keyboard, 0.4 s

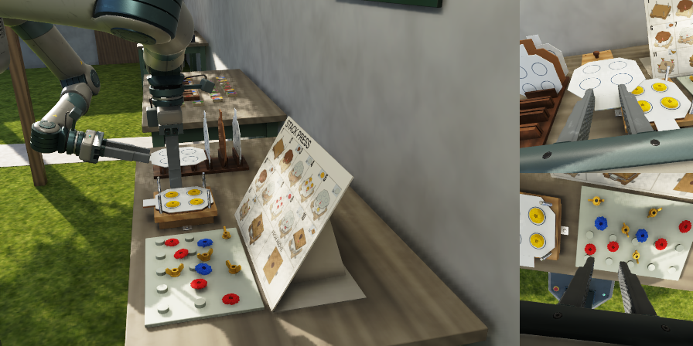R -193 403 984, 0 100 0, 21 0 -98, 40. L -328 454 1277, 94 29 20, 21 0 -98, 39. Base. Camera 596, -1 37 93, 100 2 0

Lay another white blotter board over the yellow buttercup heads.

L> d6 s28 x7
